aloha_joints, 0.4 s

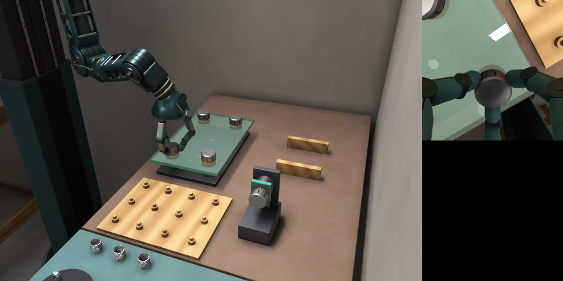R joints 25 3 104 25 -78 130, 432 -125 74, 1 -10 -100, -91 -41 4, 31, tips 0 -23 151, 21 12 151, -22 13 151. Torso joints 819. Base. Camera 862 -926 619, -32 80 -51, 94 35 -3
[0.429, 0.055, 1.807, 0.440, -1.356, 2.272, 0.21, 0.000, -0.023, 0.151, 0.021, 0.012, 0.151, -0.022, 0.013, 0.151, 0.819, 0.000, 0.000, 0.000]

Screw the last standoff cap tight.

[0.319, 0.028, 1.846, 0.048, -1.199, 2.909, 0.10, 0.000, 0.007, 0.135, -0.013, -0.008, 0.126, 0.012, -0.007, 0.128, 0.819, 0.000, 0.000, 0.001]
